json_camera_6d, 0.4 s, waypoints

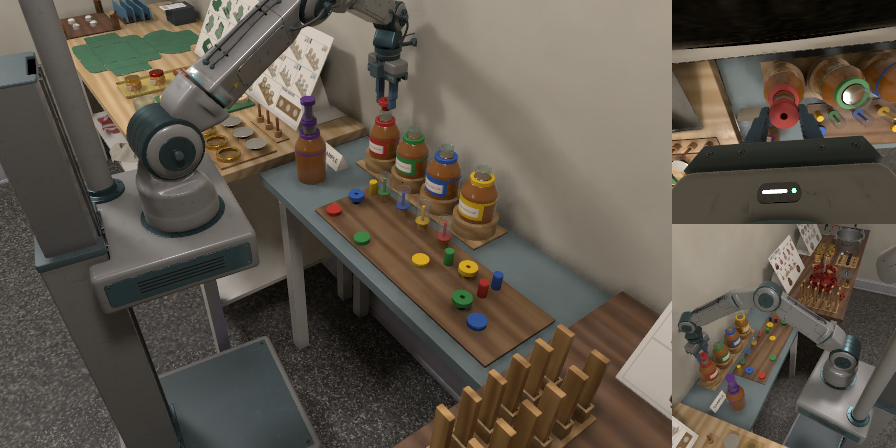R 135 -330 1414, 2 79 61, 55 50 -66, 40. Base. Camera 816, -2 -79 -61
{"arm": {"position": [0.135, -0.330, 1.414], "rotation": [0.833, -0.355, 0.425, 0.553, 0.503, -0.665], "gripper": 0.040}, "base": [0.000, 0.000, 0.000]}

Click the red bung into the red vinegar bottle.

{"arm": {"position": [0.135, -0.326, 1.417], "rotation": [0.833, -0.355, 0.425, 0.553, 0.502, -0.665], "gripper": 0.030}, "base": [0.000, 0.000, 0.000]}
